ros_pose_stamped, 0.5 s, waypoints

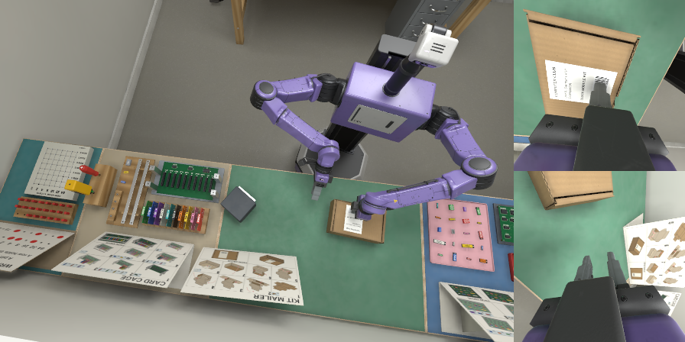R 503 -144 138, 66 8 -75, 74 9 67, 30. L 504 49 85, 0 0 -100, -99 -12 0, 0. Base. Camera 795 -285 1243, -27 -11 -96, -33 94 -2
right_pose: {position: {x: 0.5030, y: -0.1437, z: 0.1380}, orientation: {x: 0.621, y: 0.698, z: 0.268, w: 0.236}}
right_gripper: {position: 0.0303}
left_pose: {position: {x: 0.5038, y: 0.0493, z: 0.0852}, orientation: {x: -0.748, y: 0.663, z: -0.001, w: 0.001}}
left_gripper: {position: 0.0000}
base: {forward: 0.0000, left: 0.0000, turn_left: 0.000}

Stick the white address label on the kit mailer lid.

right_pose: {position: {x: 0.5035, y: -0.1436, z: 0.1375}, orientation: {x: 0.621, y: 0.698, z: 0.268, w: 0.236}}
left_pose: {position: {x: 0.5076, y: 0.0707, z: 0.1790}, orientation: {x: -0.748, y: 0.663, z: 0.002, w: -0.002}}
left_gripper: {position: 0.0407}
